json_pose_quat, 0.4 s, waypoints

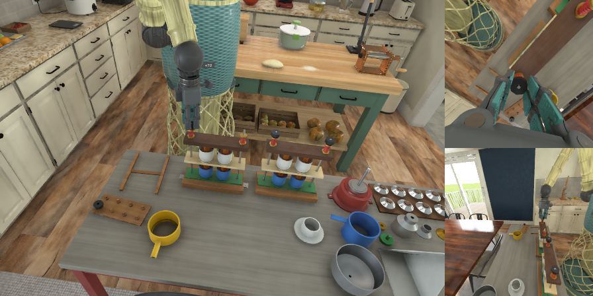R 598 -122 1137, 0 1 -100, 99 13 1, 29. Camera 1343 -193 1674, -73 19 -66, 19 98 7
{"arm": {"position": [0.598, -0.122, 1.137], "rotation": [0.003, -0.659, -0.753, -0.006], "gripper": 0.029}}

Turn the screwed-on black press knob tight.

{"arm": {"position": [0.597, -0.121, 1.136], "rotation": [0.002, -0.923, -0.385, 0.002], "gripper": 0.023}}
